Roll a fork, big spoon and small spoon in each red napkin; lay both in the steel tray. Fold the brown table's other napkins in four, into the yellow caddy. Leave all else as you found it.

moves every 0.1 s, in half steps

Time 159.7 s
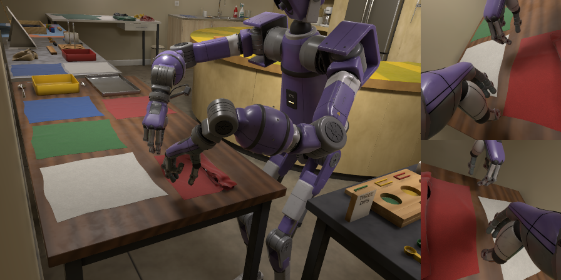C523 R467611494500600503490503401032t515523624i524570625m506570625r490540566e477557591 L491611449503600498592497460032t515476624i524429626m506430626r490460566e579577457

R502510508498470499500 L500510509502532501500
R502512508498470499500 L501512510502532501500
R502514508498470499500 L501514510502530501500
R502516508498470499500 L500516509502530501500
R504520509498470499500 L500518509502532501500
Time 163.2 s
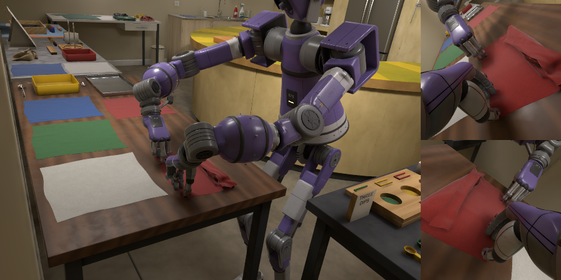C523 R469622498500600500546500411026t515526624i524567626m506567625r490540566e480565586 L490623454500600500552500415026t515474624i524432625m506434625r490460566e565572462

R502508496t500504500i500494500m500495500 L498508504t500496500i500505500m500505500
R502508496t500504500m500495500 L498508504t500496500i500505500m500505500
R502508496t500505500i500494500m500495500 L498510504t500496500i500505500m500505500
R502508496i500494500m500495500 L498510504t500496500i500505500m500505500
R502510496t501505500i500494500m500495500 L498510504t500496500i500505500m500505500
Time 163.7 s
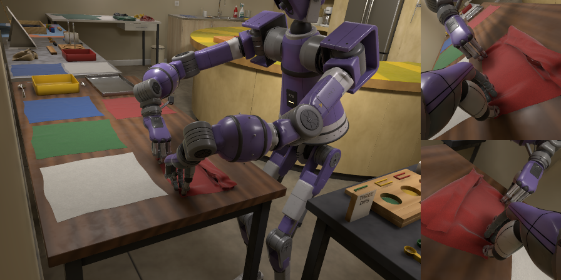C523 R470622496500600500546500411013t515531624i524559626m506559625r490540566e480565585 L490623456500600500552500415015t515470624i524438626m506441625r490460566e565572463

R502510496t501505500i500493500m500495500 L498510504t500495500i500505500m500505500
R501510498t500505500i500493499m500495500 L499508502t500495500i500506500m500505500
R501510498t500505500i500492499m500495500 L499510502t500495500i500506500m500505500
R501510498t500505500i500493499m500495500 L499510502t500495500i500506500m500505500
Rt500505500i499493499m500494500 L501510503t500495500i500500499m500505500
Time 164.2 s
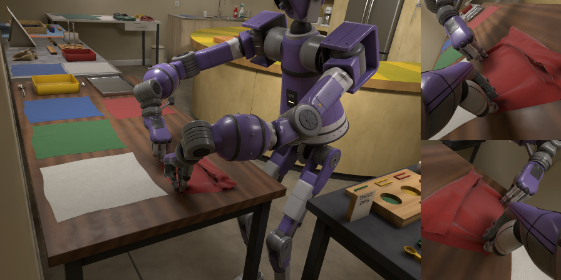C523 R471622495500600500546500411000t515537625i524550626m506552626r490540566e480565584 L489622457500600500552501415001t515463625i524446626m506449626r490460566e564572463

R501508498t500506500m500494500 Lt500495500m500506500
Rt500507499m500499499 Lt500494500
R499510502t501507498m500497498 L501510498t500492499m500501499
Rt501512496i498495498m499495497r500501498 Lt500494498m499503498
Rt501515495i498493498m499492497r500500497 Lt501489496i499503499m499506497r500500499
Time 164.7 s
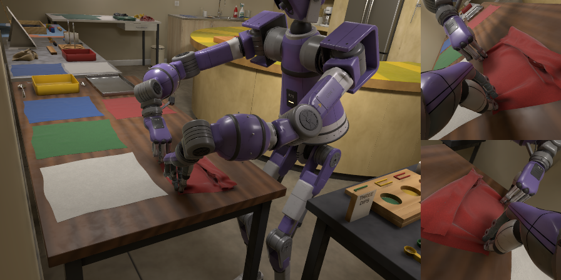C523 R471622495500600500546500411000t514538625i524549625m506550626r490541565e480565584 L489622457500600500552500415000t515462625i524444625m507449626r490460566e565572463

Rm499493497r500500497 Lt501486495i499505499m499509496r500500497
Rr500500497 L501508498
R500508500r500500497 L501508498r500500497
Rm499493497r500500497 Lr500500497
Rr500500497 L501510498
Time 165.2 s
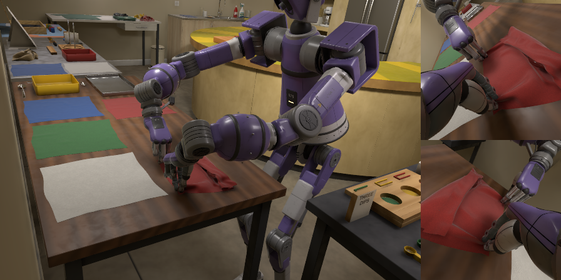C523 R471622495500600500546500411000t514538625i525548625m506549626r490540560e480565584 L489622457500600500552500415000t515461625i523447624m507450626r490460561e564572463

Rt502515495r500501497 Lr500500497
Rr500501497
Lr500499497
Rr500501499
Rr500501499 Lr500499498
Lr500499498
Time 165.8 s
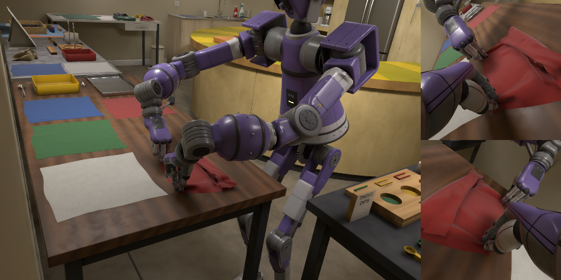C523 R471622495500600500546500411000t514538625i525548625m506549626r490542556e480565584 L489622457500600500552500415000t515461625i523447624m507450626r490458557e564572463

Rr500501499 Lr500499499
L503508499r500499499
R499504502 L503504499
R499498502 L503498499r500499500
R501490503 L504490500
R503482504 L505482503
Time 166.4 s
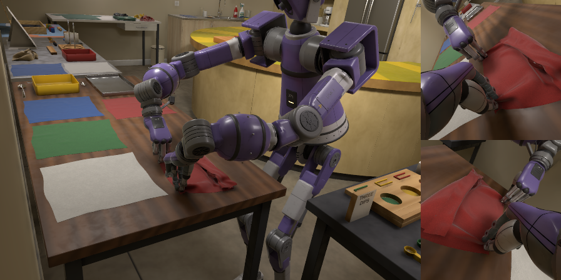C523 R471621495500600500546500411000t514538625i525548625m506549626r490543555e480564584 L489622457500600500552500415000t515461625i523447624m507450626r490457556e565573463

R507480504 L507478504
R509482505 L509480505
R511484506 L511484506
R511484508 L512486507
R515484510 L514484508
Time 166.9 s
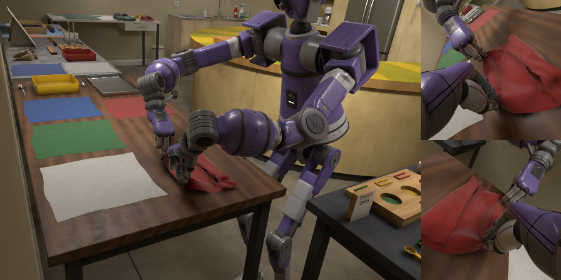C523 R473616497500600500546500411000t514538625i525548625m506549626r490543555e479563587 L492616458500600500552500415000t515461625i523447624m507450626r490457556e569574461

R518486509 L515486510
R514490508 L511492508
R509494505 L507494504
L504496502
L502500501
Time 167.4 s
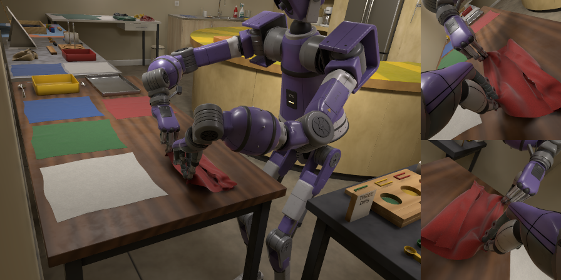C523 R476613498500600500546500411000t514538625i525548625m506549626r490543555e479562590 L494613460500600500552500415000t515461625i523447624m507450626r490457556e572575460

R500500500
hold
R502500501 L500500500
R507494504499500502500 L507492504
R513486509498502504500 L514484508499500502500
R522478514498502504500 L523478512497500505500
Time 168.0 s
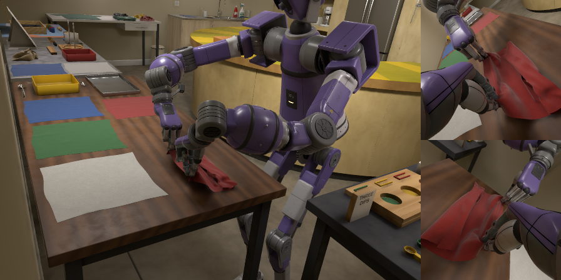C523 R478611500498600499545500411000t514538625i525548625m506549626r490543555e478561592 L496611461499600499552500415000t515461625i523447624m507450626r490457556e574576459

R528474515497500505500 L527476517497500505500
R530476516497500505500 L529478518497500505500
R531480519497500505500 L531480519497500505500
R533484520497498505500e496486528 L533484520497500505500
R533486520496500507500 L533486520496500507500
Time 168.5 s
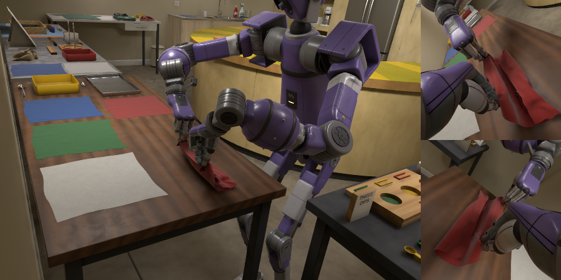C523 R487605504493600496546500411000t514538625i525548625m506549626r490543555e477558599 L504605466493600496552500415000t515461625i523447624m507450626r490457556e584579456

R535488519495500509500 L534490521496500507500
R537490520496500507500 L536490522496500507500
R536492522496500507500 L536494522495500509500
R536496522496500507500 L536496522495500509500
R538502523496500507500 L537500520496500507500
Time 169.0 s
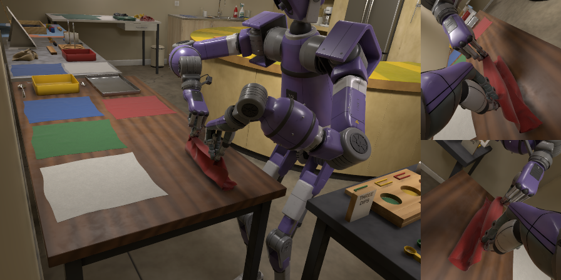C523 R496603510485599492545500411000t514538625i525548625m506549626r490543555e478557606 L514603472485598491552500415000t516461625i523447624m507450626r490457556e597583455

R536506522496500507500 L537506520497500505500
R536512522497498505500 L537512520497500505500
R535516519497498505500 L534516521497500505500
R533520518499500506500 L533520520497500505500
R529522518499500506500 L529522518498502504500
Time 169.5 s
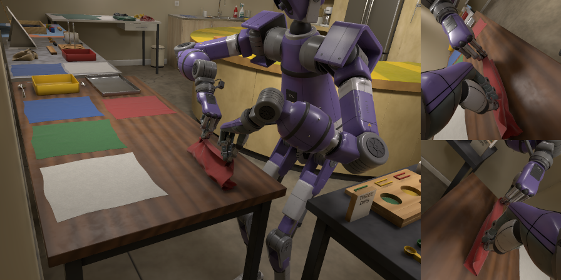C523 R505607515479597490546500411000t514538625i525548625m506549626r490543555e479560611 L523607477480597487553500415000t516461625i523447624m507450626r490457556e609586456

R525524516498500504500 L526524514498502504500
R524530515498500504500 L525528513
R520534513498500504500 L522532514499500502500
R519536510 L520534513498500504500
R514528508499500502500 L516528509
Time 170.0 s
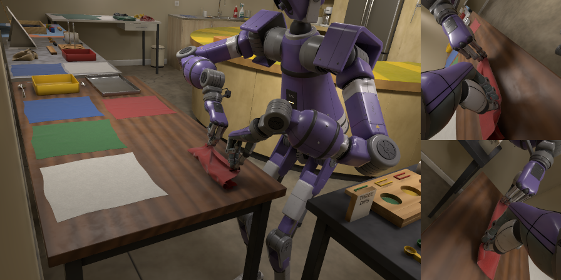C523 R511616519476596488546500411000t514538625i525548625m506549626r490543555e482565614 L529615481477596486552500415000t516461625i523447624m507450626r490457556e619588459

R509520505 L509520505
hold
R500504500
L500500500
hold
L500502500
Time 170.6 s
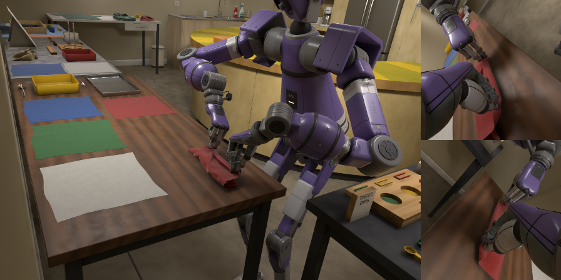C523 R512617519476596488546500411000t514538625i525548625m506549626r490543555e483567614 L530617481477596486552500415000t516461625i523447624m507450626r490457556e621588460

R499504502502500496500e496492498 L500504500502500496500
R498506499505500491500 L502508501505500491500
R498510499507500488500 L502512501507500488500
R500512500509500484500 L500516500510500485500
R500514500508500481500 L500516500512500482500
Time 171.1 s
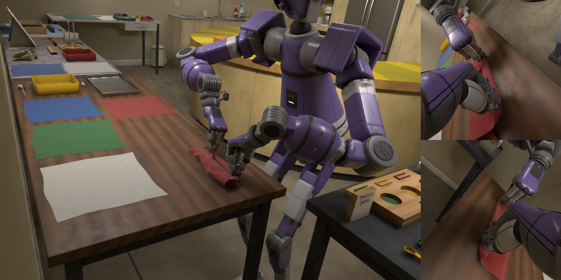C523 R512620519486599493546500411000t514538625i525548625m506549626r490543555e482565613 L530620482487599492552500415000t516461625i523447624m507450626r490457556e618589460

R500514500509500480500 L500514500510500481500
R500512500509500484500 L500512500509498484500
R500508500506500489500 L500508500506498489500
R500504500503500495500 L502504501503500495500
hold
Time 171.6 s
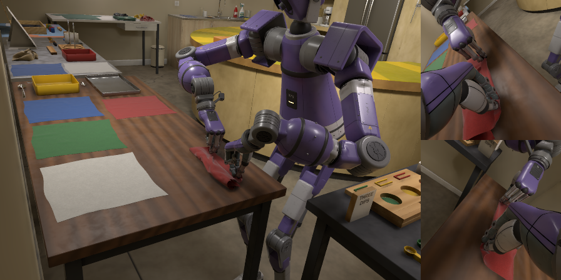C523 R512622519497600498546500411000t514538625i525548625m506549626r490543555e481565612 L531622482498600498552500415000t515461625i523447624m507450626r490457556e613589459

hold
hold
Rt502512496i498497499m500496497r500500501 Lt500489496i500500499m499506497
Rt501501498i501509502m501506499r500498505 Lt500500499i500493501m499495499r500502504
Rt501489499i500517501m501513499r500497507 Lt500512499i500486501m499484499r500503507
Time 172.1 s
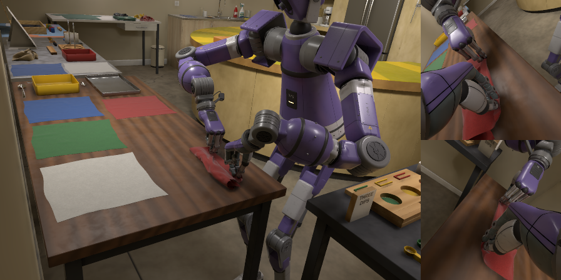C523 R512622519497600498546500411000t515539624i524551626m506552625r490542559e481565612 L531622482498600498552500415000t516460624i523443625m507448625r490458558e613589459

Rt500484499i500520500m500517500r500499505 Lt499516500i500485501m499479501r500501506
Rt500485500i500520498m500516500r500499506 Lt499515500m500484500r500501506
Rt500493500i499516497 Li500494500m500493500
R500500500i499509499 Lm500497499
Rt500499501i500500501 Lm500499500r500500501
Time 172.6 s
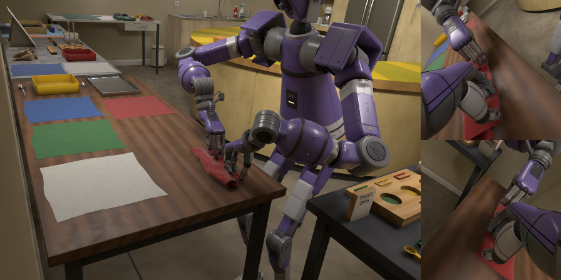C523 R512622520497600498546500411034t515524624i523575624m506570625r490540566e481565612 L531622482498600498552500415032t515477624i523430625m506429625r490460566e613589459

Rt500499501i500496502m500500501 Lm500501500
R500502500t500504500i500502501m500499500 Lm500501500
Rt501510498i500500499m500496499r500501498 L500502500
R499502502i500500499r500500497 L501504498
R497502505t500505499i500499500m500498500r500500497 L502504496
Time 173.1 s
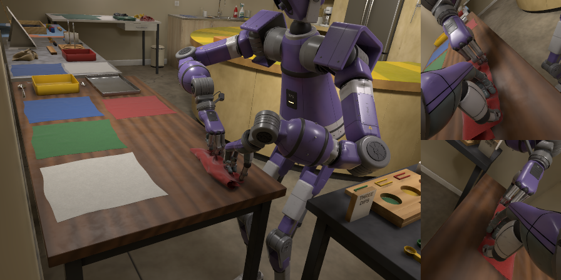C523 R512622520497600498546500411023t516532623i524573625m506567624r490540564e482565612 L531622482497600498552500415032t515477624i523429625m506430625r490460566e613589459

R497502505t500499501i500501501m500501501r500500497 L504504493
R497502505r500501498 L505504491i501501500
R496502507 L505504491
R496504507m500499500r500500501 L504504493
R496504507r500500502 L504502493i500501501
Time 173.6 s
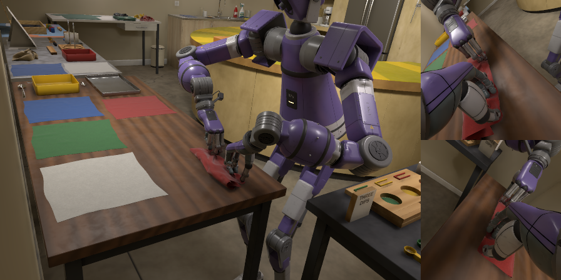C523 R511622521497600498546500411025t516531624i524575626m506568625r490541562e482565614 L532622480497600498552500415032t515476624i524430625m506430625r490460566e614589459

R496502507t500498500 L506502494t501501501
R496502507r500500502 L506504494
R497502505 L504504493
R498502504
R498504504 L503504495t500500499i499501499
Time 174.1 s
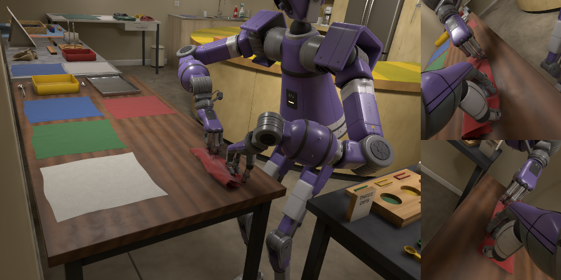C523 R511622523497600498546500411026t515530624i524575626m506567625r490541564e482564615 L532622479497600499552500415032t515477625i524429626m506430625r490460566e615588459

L502504496i499502499
hold
Rr500500501
hold
R497492501503502499500 L502492496500498500500
R494474503505508496500 L501474494501492498500
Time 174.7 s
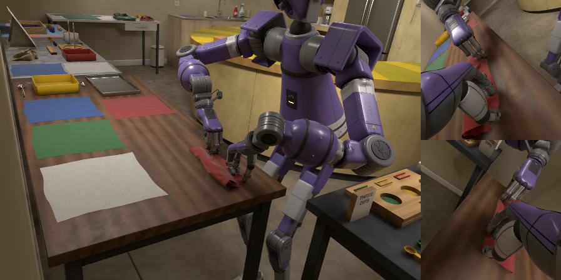C523 R510621523498600499545500410026t515530624i524575626m506567625r490541565e482564615 L533621479498600499554500416032t515477624i523431625m506430625r490460566e615588458

R490460501503514495500 L498460492502484496500i501500500
R491460500502522496500t500493501i500496500m500503501r500499501 L495460493502476496500i500499500
R492466498501528498500 L494464494502470496500i500499500
R494472494501530498500m500503500 L494472494501466498500
R492476494500530500500 L493476496500466500500
